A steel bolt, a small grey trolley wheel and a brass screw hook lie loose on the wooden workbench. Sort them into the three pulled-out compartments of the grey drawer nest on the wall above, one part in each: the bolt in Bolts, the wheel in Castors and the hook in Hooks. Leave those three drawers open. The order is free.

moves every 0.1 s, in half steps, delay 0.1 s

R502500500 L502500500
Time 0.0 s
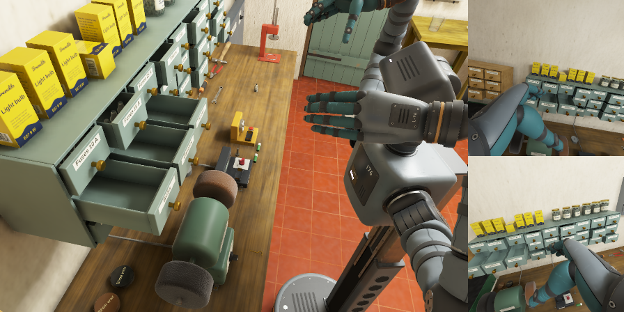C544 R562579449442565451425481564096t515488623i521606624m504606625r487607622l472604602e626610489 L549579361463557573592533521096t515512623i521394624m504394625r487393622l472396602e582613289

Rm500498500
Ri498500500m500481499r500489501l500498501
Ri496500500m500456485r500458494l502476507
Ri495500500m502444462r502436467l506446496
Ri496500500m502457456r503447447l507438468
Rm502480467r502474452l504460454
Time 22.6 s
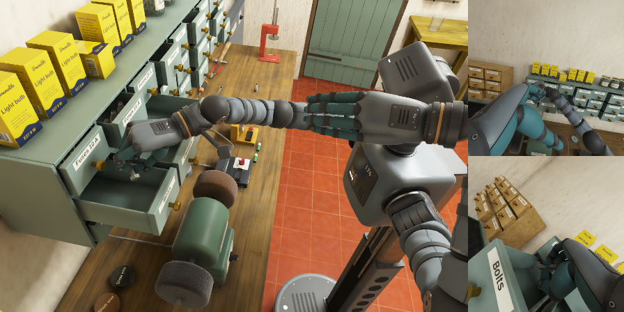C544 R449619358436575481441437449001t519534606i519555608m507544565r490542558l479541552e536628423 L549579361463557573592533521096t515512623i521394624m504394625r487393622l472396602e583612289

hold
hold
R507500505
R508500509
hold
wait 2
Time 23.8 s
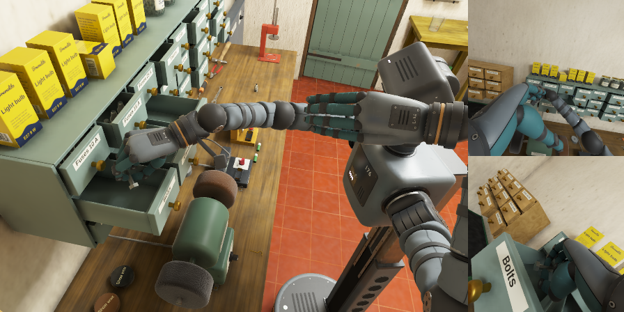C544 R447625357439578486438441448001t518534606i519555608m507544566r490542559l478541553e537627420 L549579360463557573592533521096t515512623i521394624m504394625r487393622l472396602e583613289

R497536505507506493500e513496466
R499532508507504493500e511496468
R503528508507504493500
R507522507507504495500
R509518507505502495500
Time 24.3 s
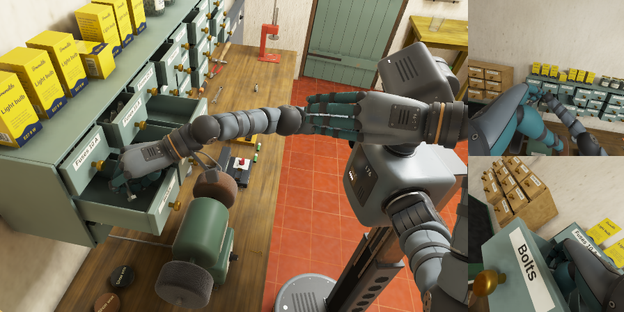C544 R445634357444582494431449448001t519533606i519555608m507544567r490542559l479541554e540626412 L549579360463557573592533521096t515512623i521394624m504394625r487393622l472396602e582612290

hold
hold
R507500507
hold
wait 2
Ri500499500
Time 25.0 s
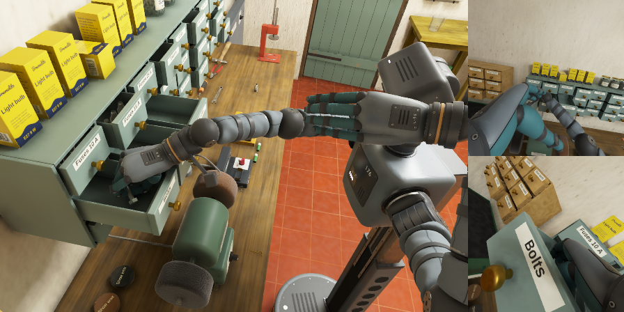C544 R445637357446584497430452447001t519533606i519555608m507544567r490542559l479541554e541626410 L549579360463557573592533521096t515512623i521394624m504394625r487393622l472396602e582612290

Rt501500500i500499500
Rt500499500i500501500
Rt500498500i500502499
Rt499497500i500503499
Rt500497500
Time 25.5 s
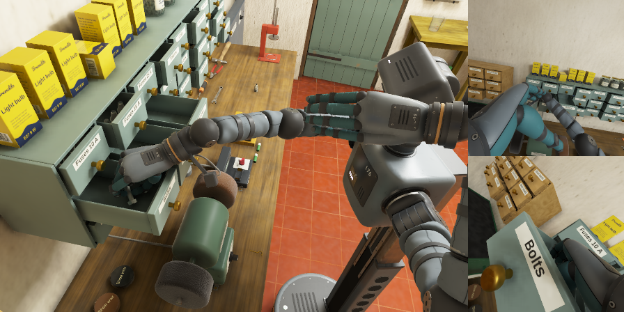C544 R445637357446584497430452447004t519532606i519557608m507544567r490542559l479541554e541626410 L549579360463557573592533521096t515512623i521394624m504394625r487393622l472396602e582612290

Rt500496501i500503500
Rt500497500
R509496505498500502500t500499500
R509488505496498503500
R507480505495496505500t499502500i499503500m500499503r500500502l500500502
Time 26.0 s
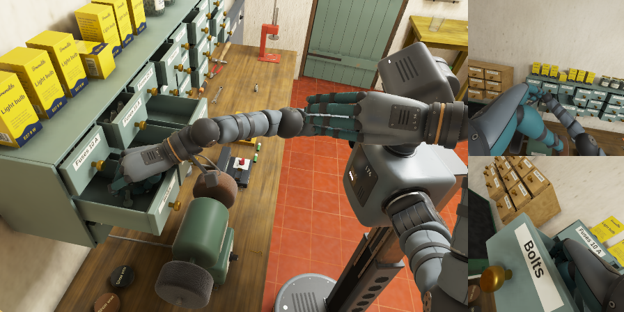C544 R445636357445583496430451447009t519528606i519560608m507544567r490542559l479541554e540626411 L549579360463557573592533521096t515512623i521394624m504394625r487393622l472396602e582612290

R509472503493496507500
R512470502491496508500t499502500e494490525
R515466504491496508500m500500501r500499502l500499501
R515464508491494508500t500502500m500500502r500499503l500499502
R518464511493494507500
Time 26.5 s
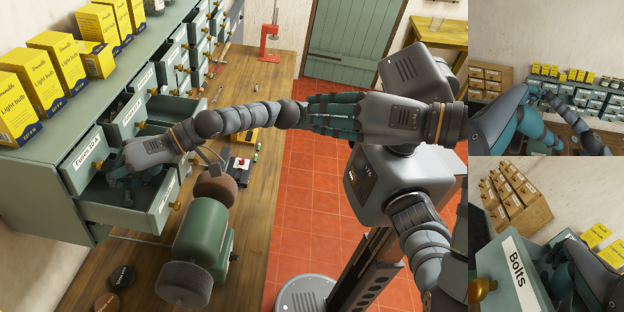C544 R446628357440579488436444448008t518531606i518563608m507543570r490541562l478540556e539624417 L549579360463557573592533521096t515512623i521394624m504394625r487393622l472396602e582613290

R518464513493494507500m500500503e498488535
R519464515493494507500r500500502l500500502e498486535
R517472516495496505500m500500502e498492525
Re499500506
Rl501500501
